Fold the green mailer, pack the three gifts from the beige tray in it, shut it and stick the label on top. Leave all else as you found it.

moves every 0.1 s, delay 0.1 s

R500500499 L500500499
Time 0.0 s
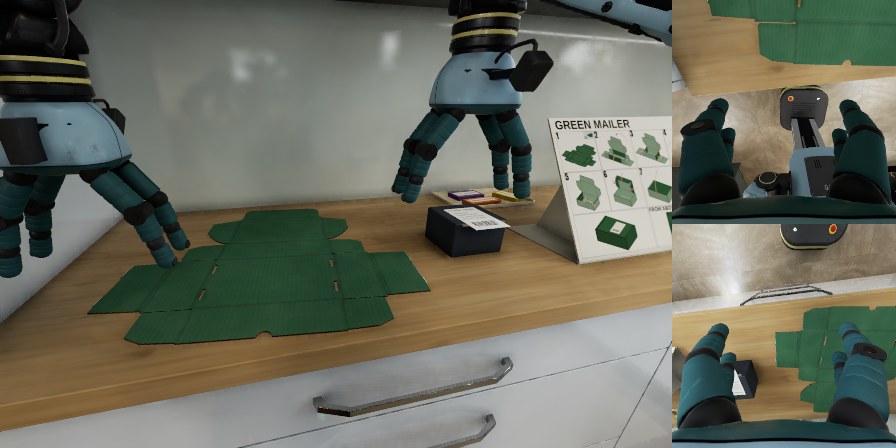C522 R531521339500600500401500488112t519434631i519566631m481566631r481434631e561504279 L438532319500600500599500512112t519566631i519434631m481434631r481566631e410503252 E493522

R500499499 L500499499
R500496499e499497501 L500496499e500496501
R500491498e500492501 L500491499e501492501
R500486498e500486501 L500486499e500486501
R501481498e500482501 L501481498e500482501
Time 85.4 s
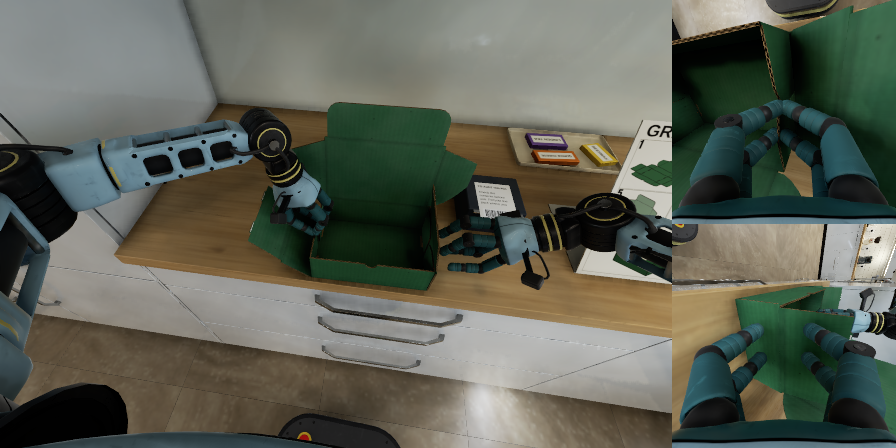C553 R546618328416553511448415507040t518472631i519528631m481528631r481472631e617562254 L484625348530595494408531523000t518503629i519494628m481490631r481502629e405563309 E510553

R481516501498500482500e492487521
R486511500497500476500i500500501m500500501r500499500e491479523
R490506500496500473500e489473525
R491505500496500471500i500499500m500499500r500502500e485471529
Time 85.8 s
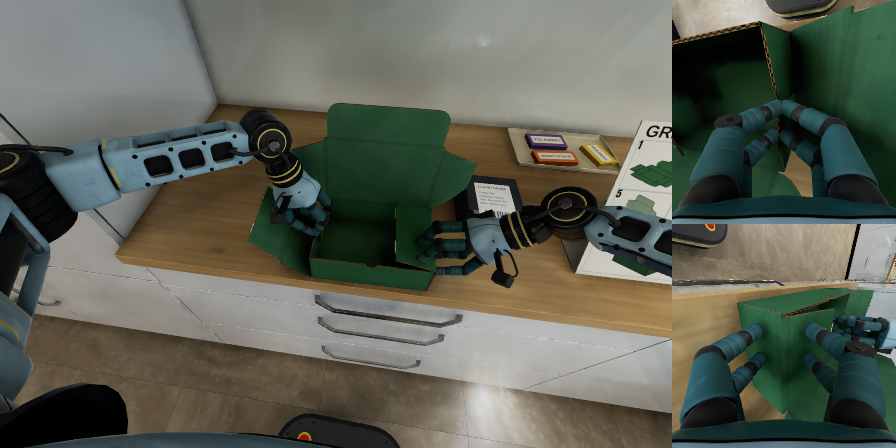C553 R540624328429570509431428509041t518471631i519529631m481529631r481471631e615559260 L484626348530595494408531523000t518503629i519494628m481490631r481502629e404564309 E510553

R492506501497500471500m500499500r500501500e481469530
R493507501497500471500i500498500m500498500e476470533
R494508501496500471500t500501500i500499500m500499500e471472534
R494508501496500471500t500504500i500493499m500493499r500507499e465474536
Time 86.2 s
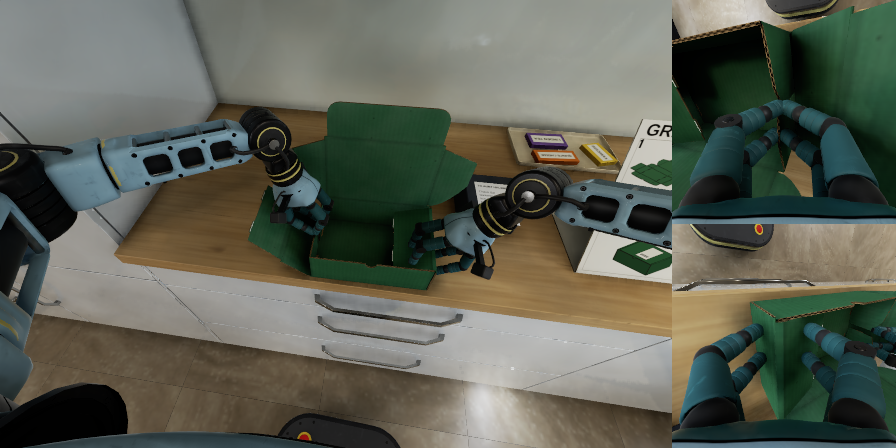C553 R538625329455589506411455511041t518471631i519528631m481528631r481471631e609548270 L484625348530595494408531523000t518503629i519494628m481490631r481502629e405563309 E510553

R496511500496500471500t500506499i500491498m500492498r500510498e462479535
R497513500497500471500t500505499i500492499e459485534
R498515500497500473500i500496499m500496499e457490532
R499516500497500476500t500503499i500498500r500507498
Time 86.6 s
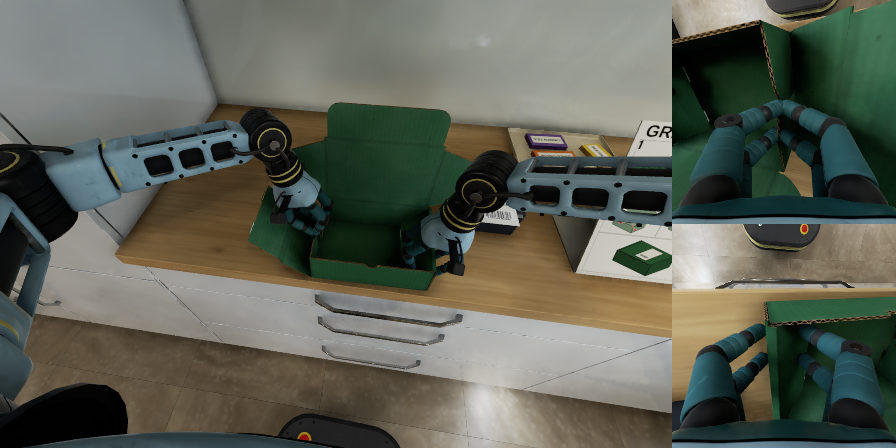C553 R538629329487599501402487513031t518475630i519522630m481522629r481475630e598541281 L485625348530595494408531523000t518503629i519494628m481490631r481502629e405564309 E510553

R501512499498500484500t500504499i500497499m500497500r500508498
R502506499t500504499i500496499m500496500r500509498
R503502499t500504499i500494499m500495499r500509498
R504501499t500508499i500491498m500491498r500513497
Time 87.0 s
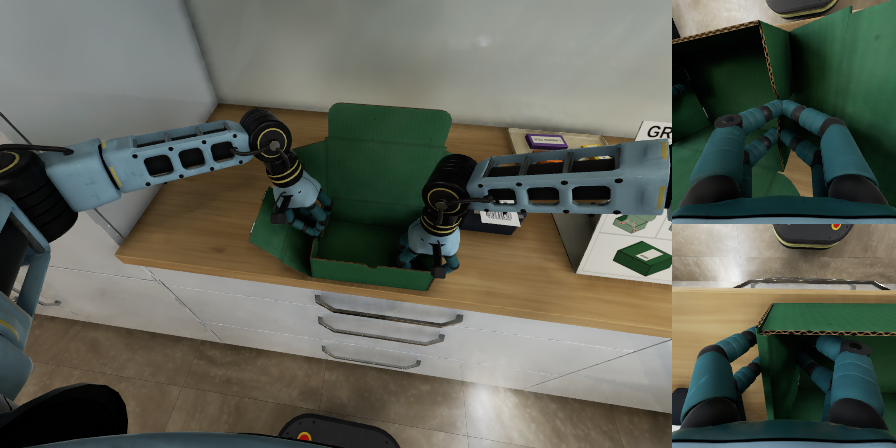C553 R539632329505600499401505513027t518477629i519520629m481520629r481478629e588539287 L485625348530595494408531523000t518503629i519494628m481490631r481502629e405563309 E510553

R504501499t500508499i500490498m500490498r500514497
R504500499t500508498i500488497m500489497r500514496
R503500499t500508498i500488497m500488497r500515496
R503500499t500509497i500488496m500489496r500515495
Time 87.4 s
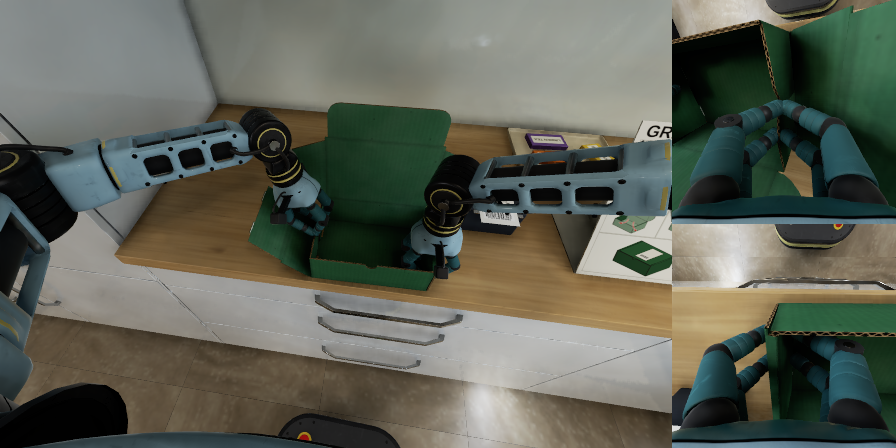C553 R540633328505600499401505513013t518484628i519513628m481513628r481485629e588539287 L484625348530595494408531523000t518503629i519494628m481490631r481502629e405563309 E510553

Rt500509498i500489497m500490497r500516495
R500499499t500509498i500490497m500491497r500516494
Rt500509497i500489495m500489496r500517493
R499499499500500501500i500487494m500488495r500518492
R500501499501500508500t500510496i500486493m500486493r500519491
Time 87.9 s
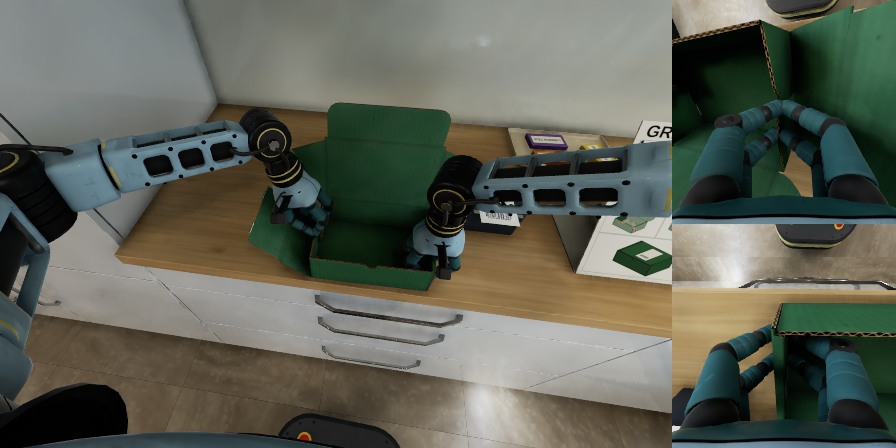C553 R541633328505600499401505513004t518489628i519509628m481509628r481489629e589539287 L485625348530595494408531523000t518503629i519494628m481490631r481502629e405563309 E510553

R501501499502500515500t500510495i500485492m500485492r500520490
R502502499503500521500t500511495i500484491m500484492r500521489
R503502499503500523500t500512495i500482491m500483491r500522489
R503502499503500524500t500512495i500481489m500482490r500522488
